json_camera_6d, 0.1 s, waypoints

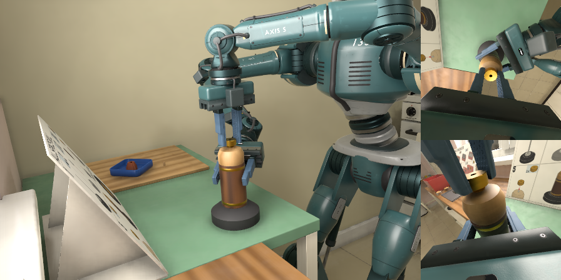R 44 85 775, -28 52 -81, -94 0 33, 56. L 42 -3 769, 8 96 27, 89 -19 41, 27. Base. Camera 1247, -9 -96 -26
{"right": {"position": [0.044, 0.085, 0.775], "rotation": [-0.173, -0.855, -0.489, -0.945, 0.003, 0.328], "gripper": 0.056}, "left": {"position": [0.042, -0.003, 0.769], "rotation": [-0.447, -0.207, 0.870, 0.891, -0.191, 0.412], "gripper": 0.027}, "base": [0.000, 0.000, 0.000]}

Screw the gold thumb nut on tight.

{"right": {"position": [0.045, 0.087, 0.776], "rotation": [-0.172, -0.854, -0.492, -0.945, 0.002, 0.327], "gripper": 0.040}, "left": {"position": [0.042, -0.002, 0.768], "rotation": [0.177, -0.283, 0.943, 0.980, -0.034, -0.195], "gripper": 0.012}, "base": [0.000, 0.000, 0.000]}
